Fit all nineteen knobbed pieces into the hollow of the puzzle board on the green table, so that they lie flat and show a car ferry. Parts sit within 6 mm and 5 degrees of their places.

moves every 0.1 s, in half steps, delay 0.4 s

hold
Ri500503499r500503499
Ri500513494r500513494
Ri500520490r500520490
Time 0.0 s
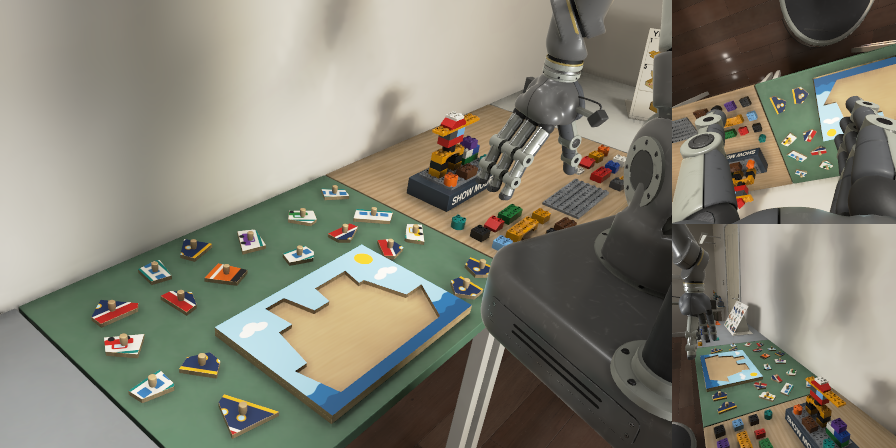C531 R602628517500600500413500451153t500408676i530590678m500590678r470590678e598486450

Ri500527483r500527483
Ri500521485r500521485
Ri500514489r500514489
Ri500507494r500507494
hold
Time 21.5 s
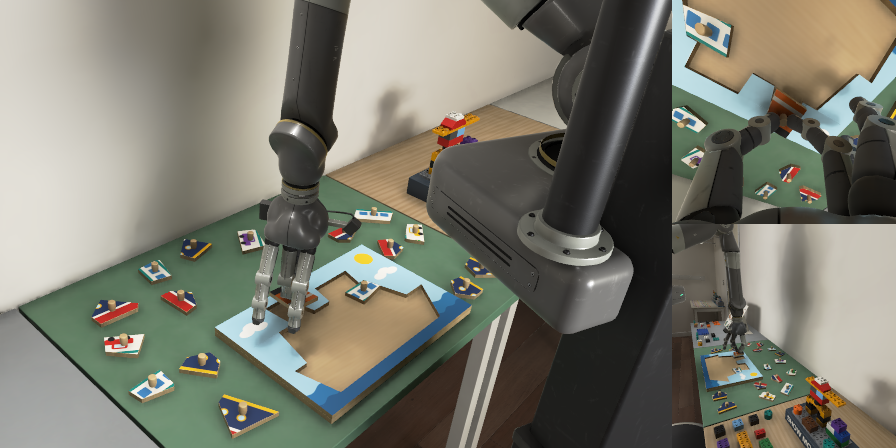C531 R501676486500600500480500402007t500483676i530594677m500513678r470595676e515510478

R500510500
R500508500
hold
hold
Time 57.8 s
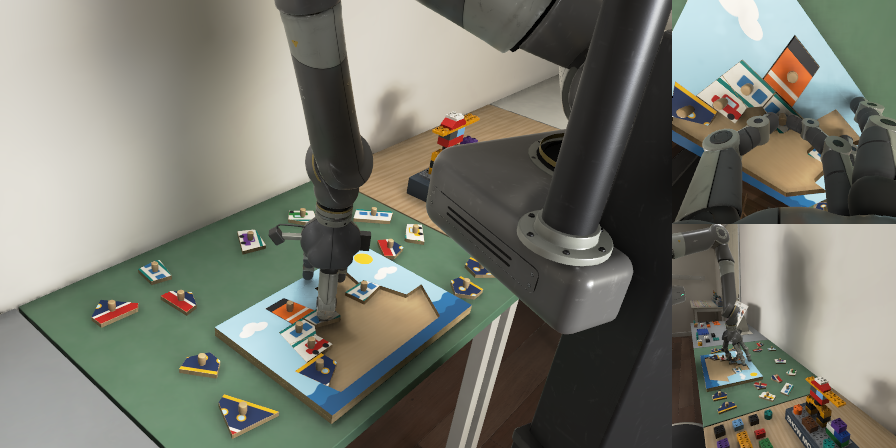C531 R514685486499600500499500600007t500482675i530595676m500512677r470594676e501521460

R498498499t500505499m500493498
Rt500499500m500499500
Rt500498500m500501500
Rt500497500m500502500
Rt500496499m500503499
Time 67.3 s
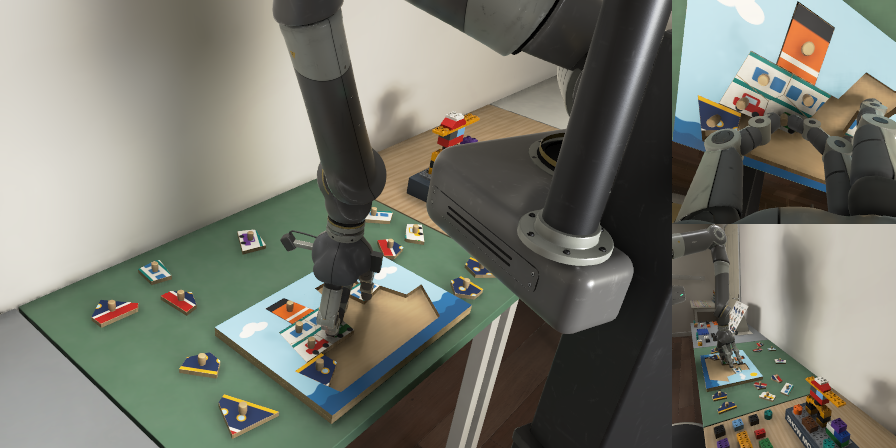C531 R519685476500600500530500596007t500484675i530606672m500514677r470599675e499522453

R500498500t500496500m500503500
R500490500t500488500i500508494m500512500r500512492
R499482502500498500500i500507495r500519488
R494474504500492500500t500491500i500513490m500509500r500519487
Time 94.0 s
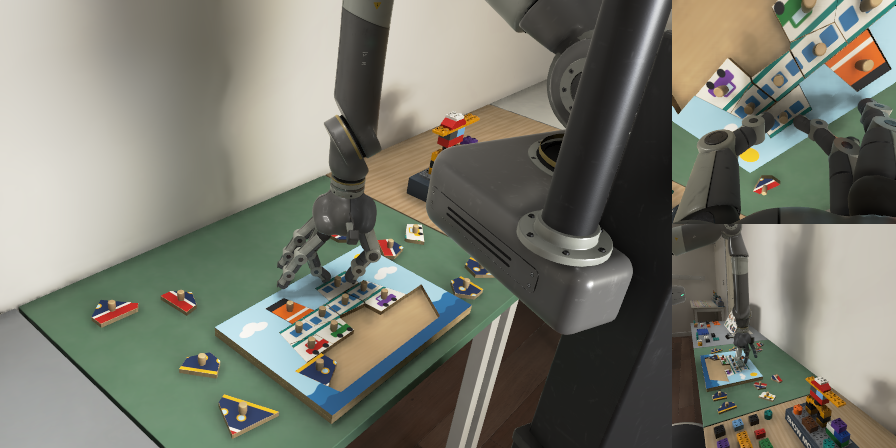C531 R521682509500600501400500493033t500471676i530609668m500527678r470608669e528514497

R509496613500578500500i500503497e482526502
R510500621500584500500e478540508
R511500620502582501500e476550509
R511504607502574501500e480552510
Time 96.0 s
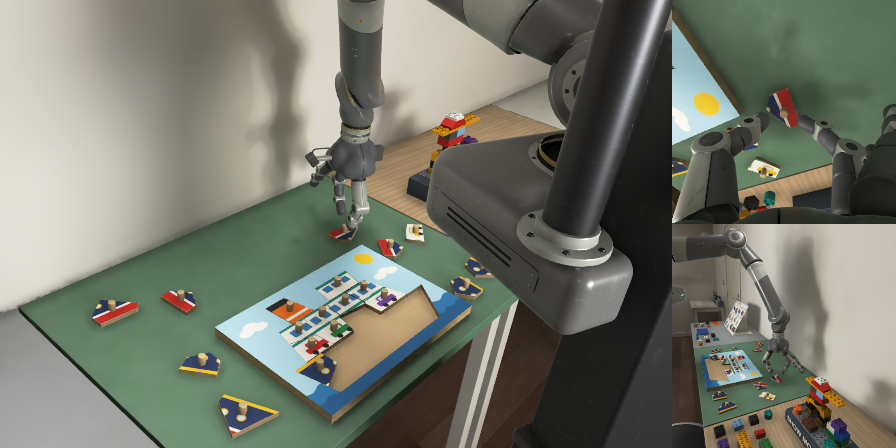C531 R525682561500600500464500593037t500469676i530624657m500529678r470624657e522534502

R500510500t500505500m500496500
R500506500t500505500m500496500
Rt500505500m500496500
Rt500505500m500496500
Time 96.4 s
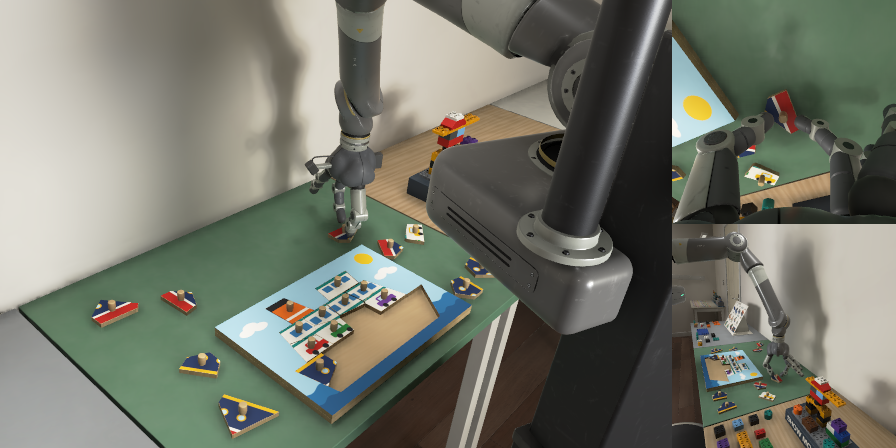C531 R525687562500600500464500593025t500475676i530624657m500524678r470624657e522538503

Rt500505500m500496500
R500500500t500505500m500496500
Rt500505500m500496500
R500494500t500501499m500499499
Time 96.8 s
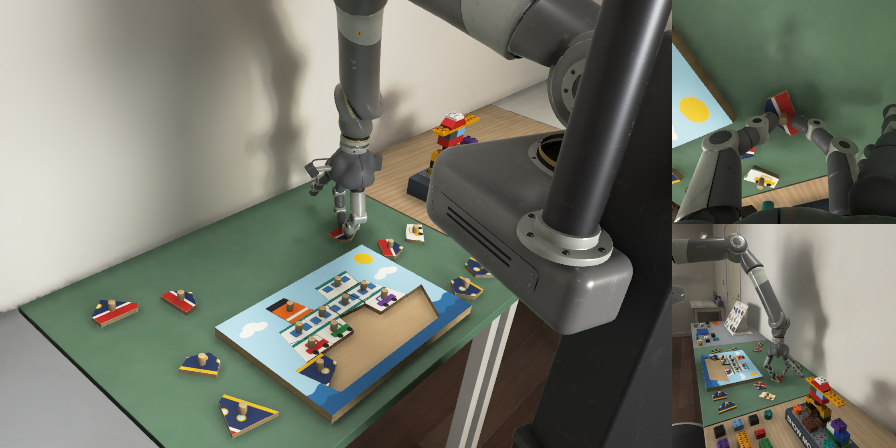C531 R525687562500600500464500593015t500481676i530624657m500519678r470624657e523538503

R501486498t500504498i500498502m500493497r500498501
R500476494500496500500t500507497i500495505m500487495r500494505
R499468483500488500500t500509496i500493506m500486494r500493506
R499462466500472500500i500492506r500492506
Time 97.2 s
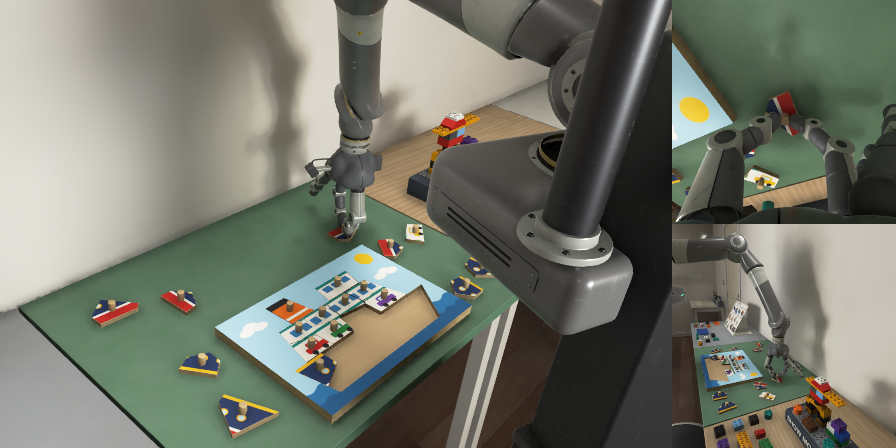C531 R525687562500600500464500593010t500484676i530624657m500517678r470624657e523538503

R501462448500456500500i500492506m500487495r500492506
R503468429500442500500i500492506r500492506
R501476414501428498500i500492505r500492505
R501486403499420497500i500492505r500492505
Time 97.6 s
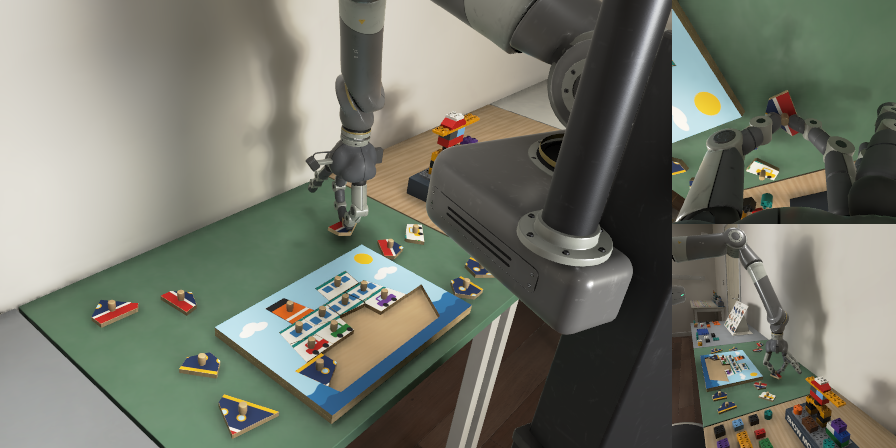C531 R525680558500600500454500589007t500485675i530617663m500515677r470617663e524530501

R500494399498418499500i500492505r500492505
R500500399498416499500i500492505r500492505
R500500399498416499500i500492504r500493504
R499500396499416497500i500493503r500496502
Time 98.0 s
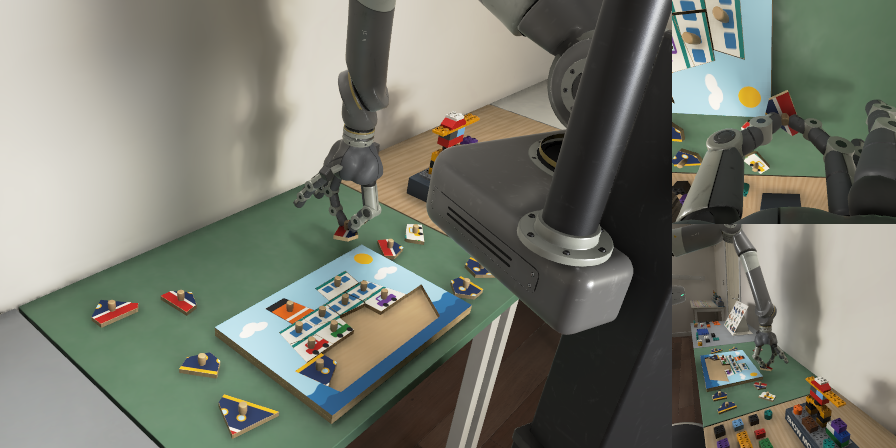C531 R525675539500600501415499553007t500485675i530608669m500515677r470607670e529515499

R499500396501416498500
R501500397498416499500i500496502r500499500
R501500397498416499500
R500502399498416499500r500498501
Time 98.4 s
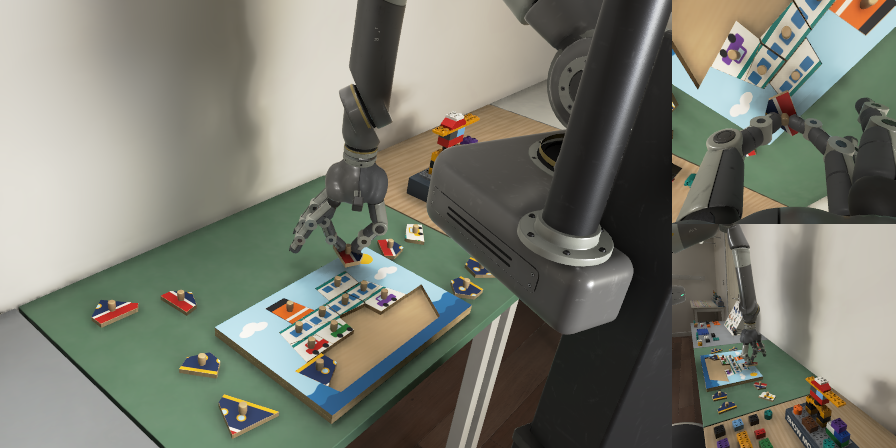C531 R525675517500600501401500490007t500485675i530598675m500515677r470599675e533509498

R499502396498416499500r500497501e459500459
R501500397500418500500e453502446
R503500398500418500500e444504433
R501500397498416499500e441506419
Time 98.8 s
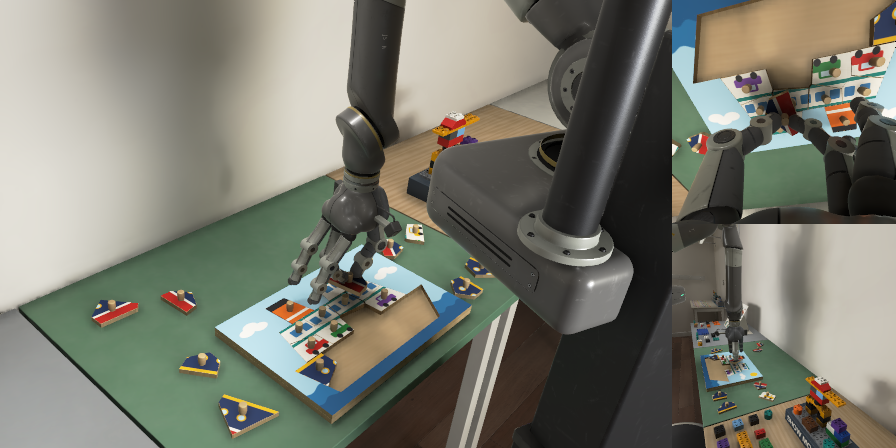C531 R525675494500600501428500431007t500485675i530594676m500515677r470598675e528507492

R500500401500418500500e441508406
R500504411500426500500e447510406
R500506426500438500500e458512416
R501510446500456500500e469516437
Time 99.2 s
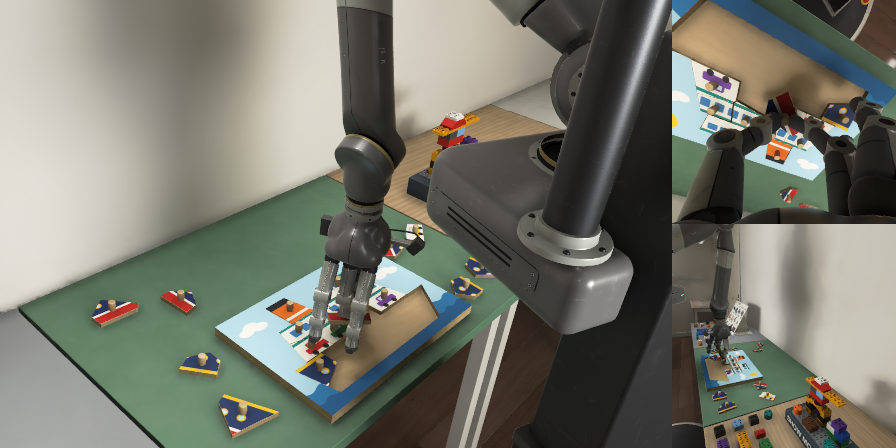C531 R525675471500600500485500401007t500485675i530594677m500515677r470595676e516508477

R500514462500470500500e476520458
R501518479498482499500
R499516491498492499500
R501514496500498500500
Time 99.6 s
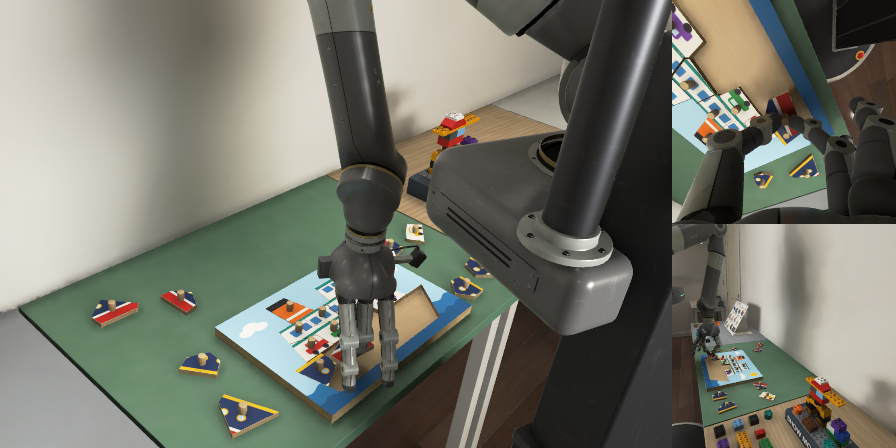C531 R525676454500600501532501405007t500485675i530594677m500515677r470595676e506510458

R501512498
R500508500500500500500
hold
hold
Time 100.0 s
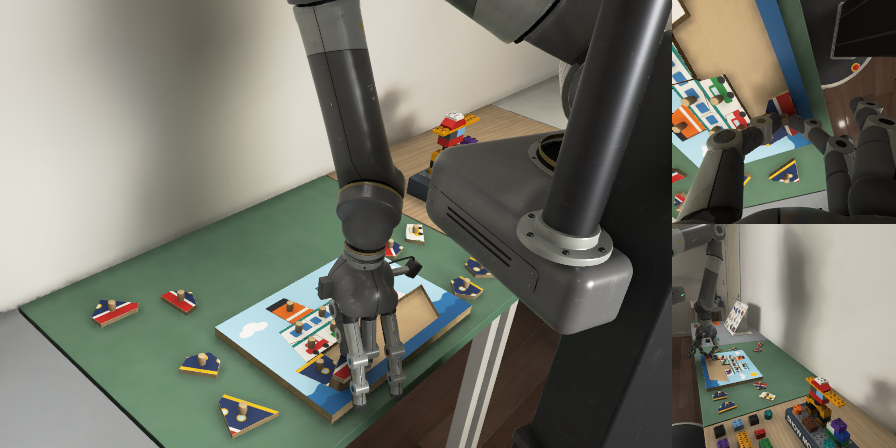C531 R525680451500600500541500409007t500485675i530594677m500515677r470595676e503515455

hold
hold
R499502502500498500500
R499504504
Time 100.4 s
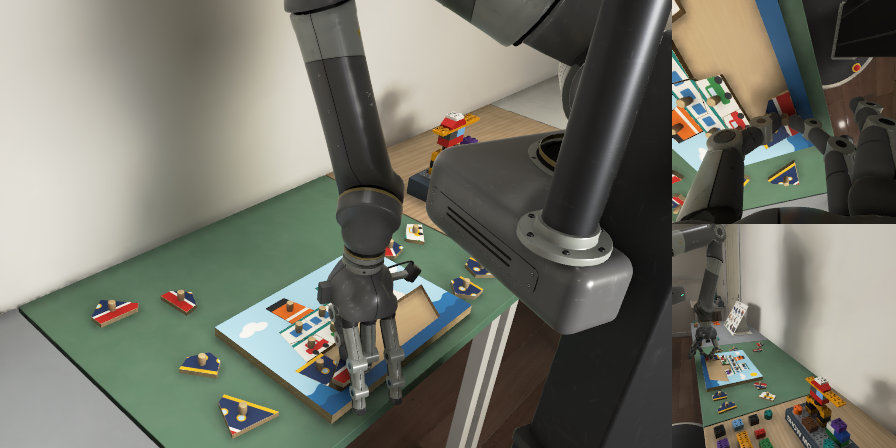C531 R525681451500600500541500409007t500485675i530594677m500515677r470595676e502516455

R499508504
R499512502
R498512499
R497508497
R496506494
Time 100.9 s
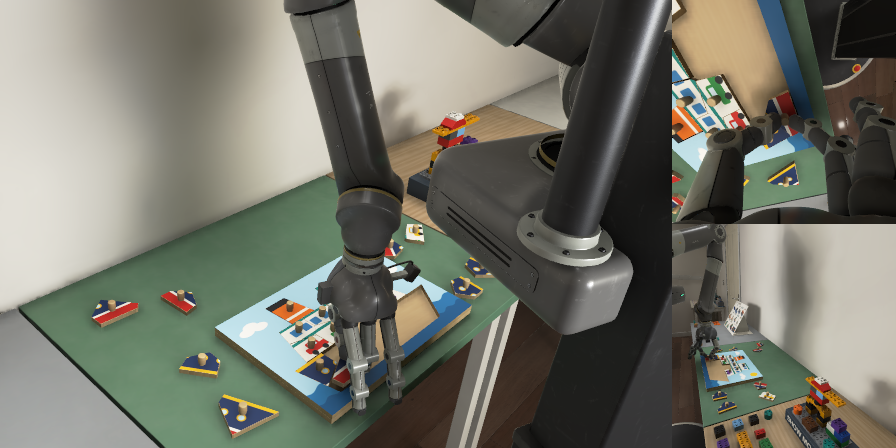C531 R525682451500600500541500409007t500485675i530594677m500515677r470595676e502517456

R496504492
R496502494
hold
hold
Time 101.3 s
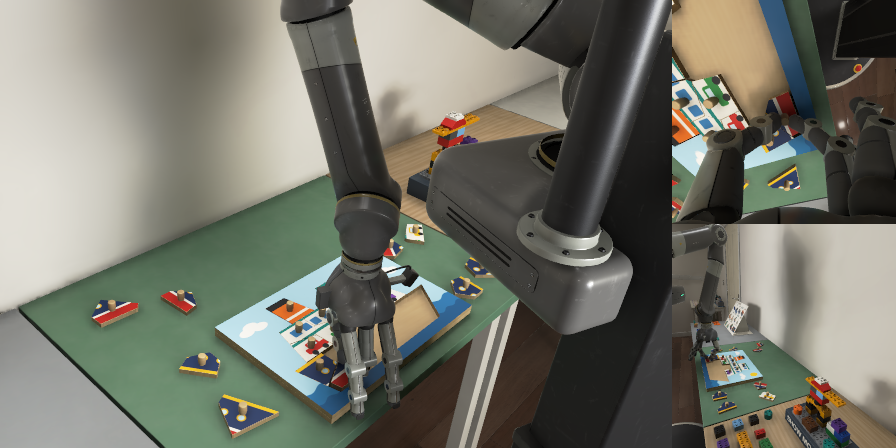C531 R525684451500600500541500409007t500485675i530594677m500515677r470595676e501519455

R500500500
hold
hold
Rt500504499m500493498
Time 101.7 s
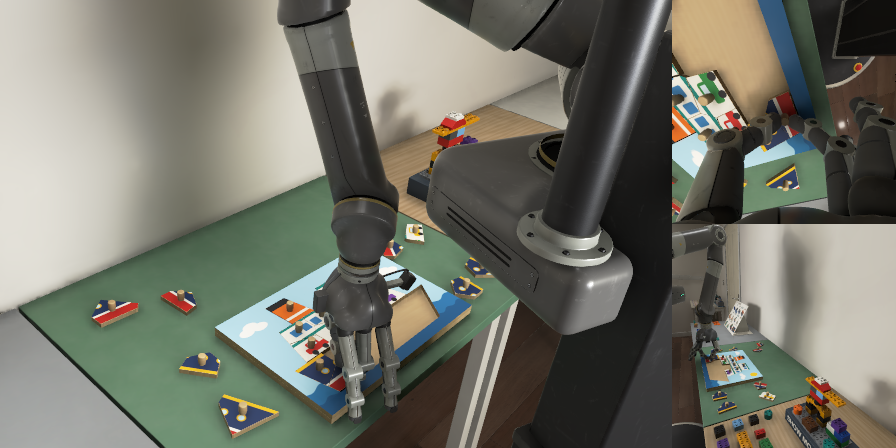C531 R524685450500600500541500409007t500485675i530594677m500515677r470595676e501519454

R500498500t500501500m500499500
Rt500498500m500501500
Rt500497500m500503500
Rt500496499m500503499
R500498500t500490500i500509496m500508500r500509496
R500492500t500487500i500519490m500511500r500519490
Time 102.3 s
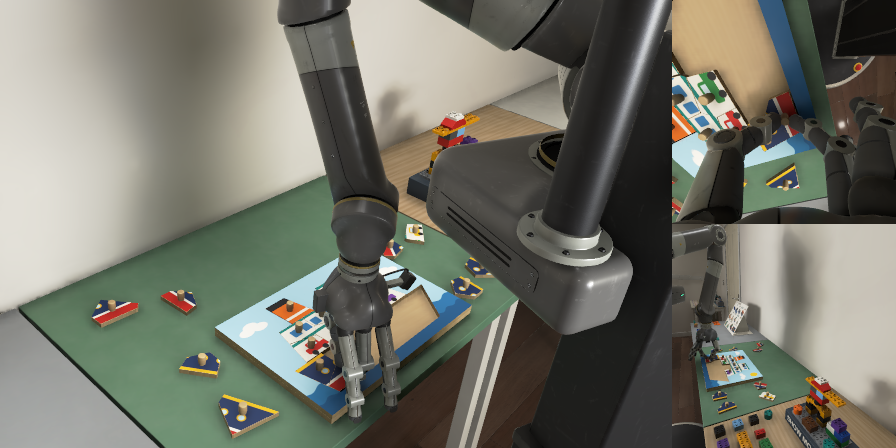C531 R524684450500600500541500409010t500484676i530594677m500517678r470595676e501519454

R500482500i500519489m500509501r500519489
R492472499t500493500i500515490r500514490
R481468500500502500500i500511491r500510492
R461472502500504500500i500510492r500509492
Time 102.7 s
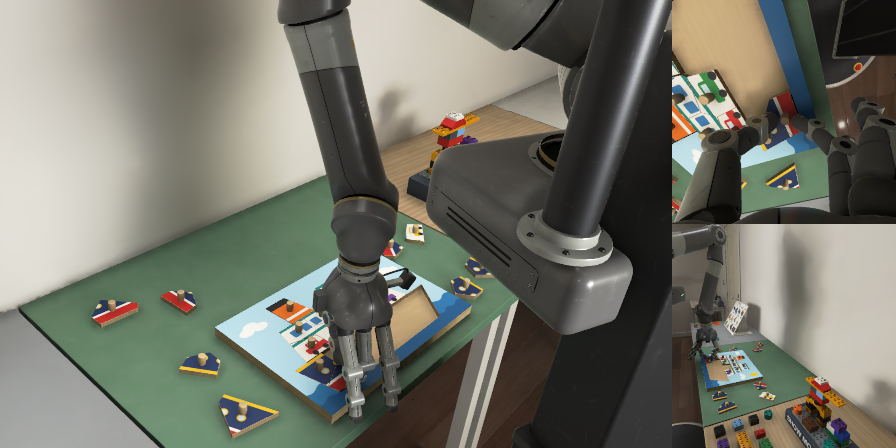C531 R524684450500600500541500409026t500475676i530603673m500524678r470604672e501518454

R442480504500506500500i500507494r500507494
R418490506500508500500
R401496507500512500500i500501499
R394498507500512500500i500503497r500501499
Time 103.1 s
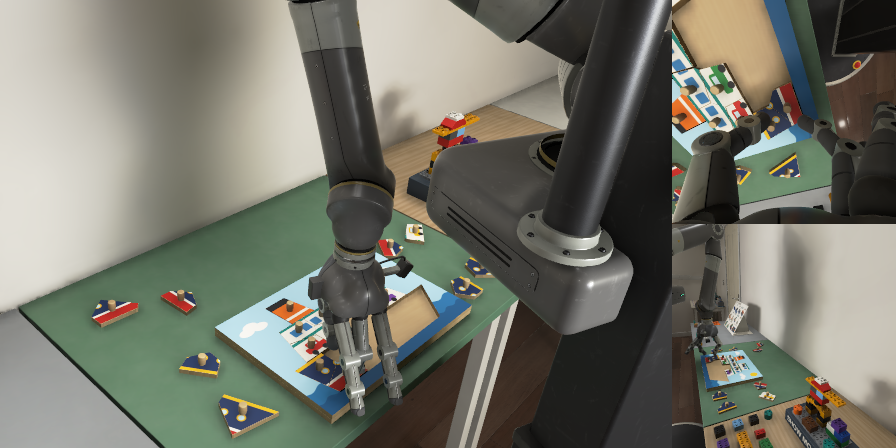C531 R519677450500600500540500408037t500469676i530620661m500529678r470620661e505510453

R394500507500512500500
R394500507500512500500
R397502505500512500500
R410506506500510500500
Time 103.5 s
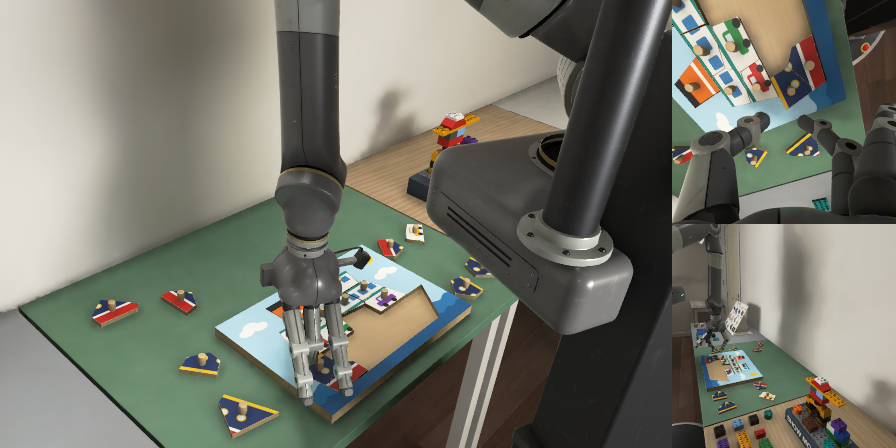C531 R499676451500600500533500405037t500469676i530622659m500529678r470624657e506508450

R425510504501508503500e483526482
R444514504501506503500e484528484
R461518502499504502500e485528493
R478518503e490522499
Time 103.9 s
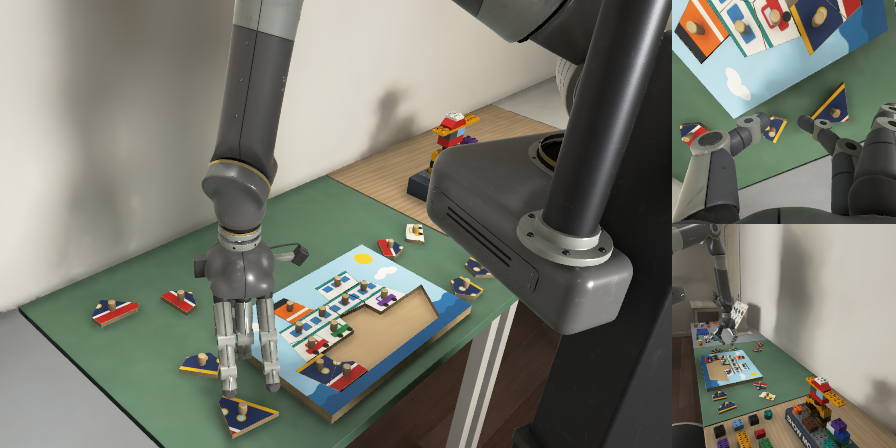C531 R477677453501600500524500403037t500469676i530622659m500529678r470624657e503512448

R489516501500502500500e493516502
R498510499
R500504500
hold
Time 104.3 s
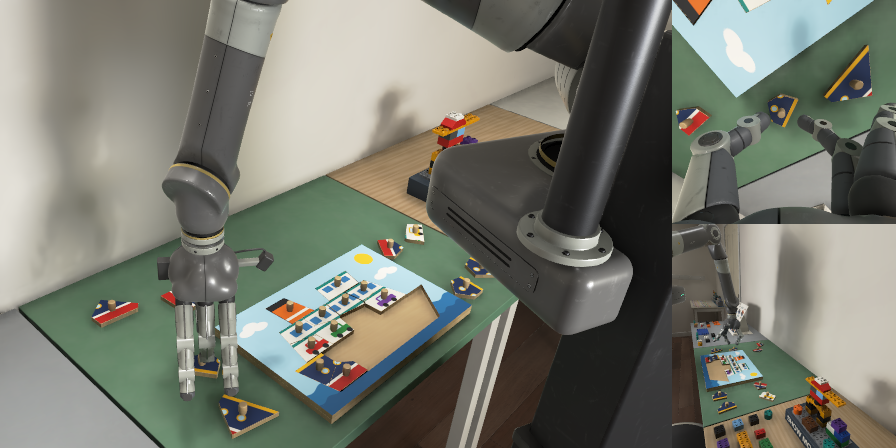C531 R467680453500600500521500402037t500469676i530622659m500529678r470624657e500518445

hold
R500500500
hold
R500502500t500504500i500503497m500496500
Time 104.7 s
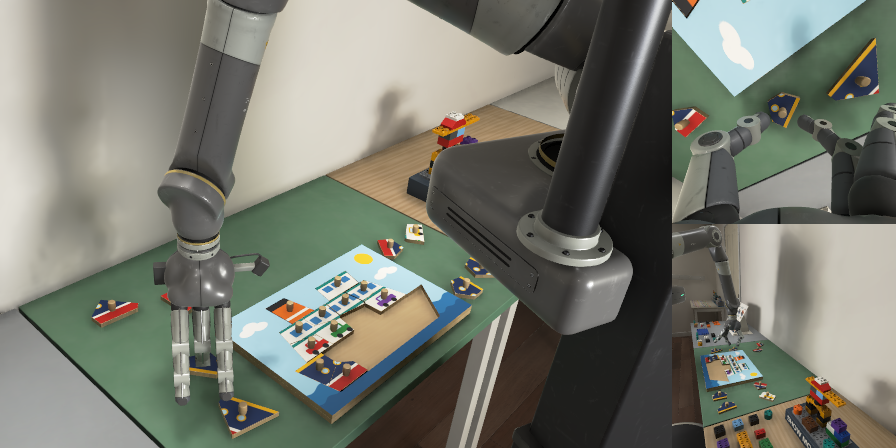C531 R467682453501600500520500402037t500469676i530622659m500529678r470624657e499520446

R499510502m500495500
R499518502t500504500m500495500
R499520502t500504500i500503497m500495500
R500520500t500504500m500495500
R500514500501500503500t500504500m500495500
R502508501t500504500m500495500
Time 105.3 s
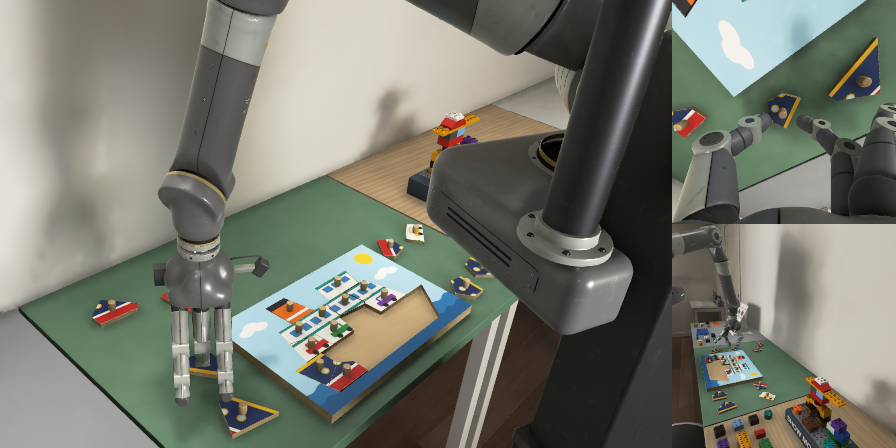C531 R466683454500600500520500402031t500471676i530622660m500525678r470624657e498522446

R502504501t500504500m500495500
Rt500504500m500495500
Rt500504500m500495500
Rt500504501m500495500
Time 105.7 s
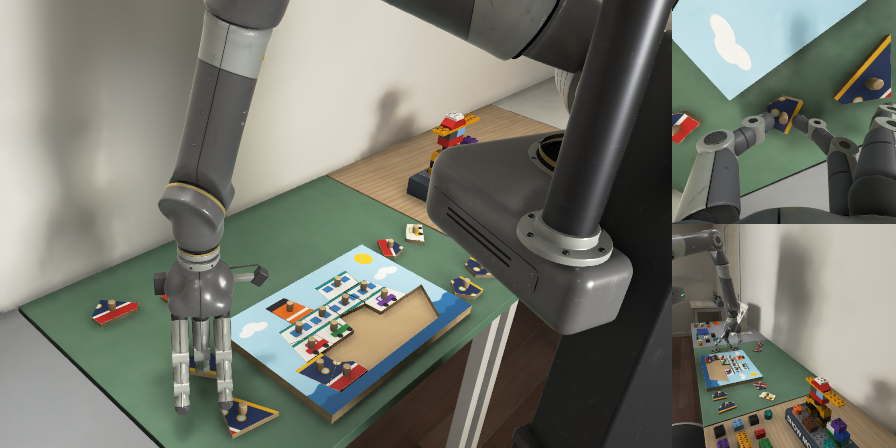C531 R466687454500600501520501402021t500476676i530621660m500520678r470624657e497524446

Rt500504501m500494500
Rt500501499m500496498r500500501
R500494500t500505497i500501499m500491495r500496503
R502486501t500508496i500497503m500486493r500493506
